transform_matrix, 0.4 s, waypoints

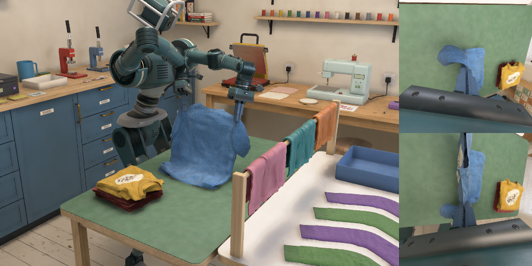R 321 -149 1030, 31 -31 -90, 28 -87 39, 3. L 578 -142 1030, 1 -31 -95, -33 -90 29, 2. Base. Camera 1332 -1581 1534, -52 79 -33, 84 55 0
right matrix: 0.908 0.283 0.308 0.321 0.376 -0.875 -0.306 -0.149 0.183 0.393 -0.901 1.030; gripper: 0.003
left matrix: 0.945 -0.326 0.013 0.578 -0.306 -0.900 -0.311 -0.142 0.113 0.290 -0.950 1.030; gripper: 0.002
base: 0.000 0.000 0.000

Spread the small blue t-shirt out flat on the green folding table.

right matrix: 0.909 0.282 0.308 0.321 0.375 -0.875 -0.306 -0.150 0.183 0.393 -0.901 1.030; gripper: 0.000
left matrix: 0.945 -0.327 0.014 0.577 -0.307 -0.900 -0.310 -0.145 0.114 0.289 -0.951 1.030; gripper: 0.000
base: -0.001 0.001 0.000
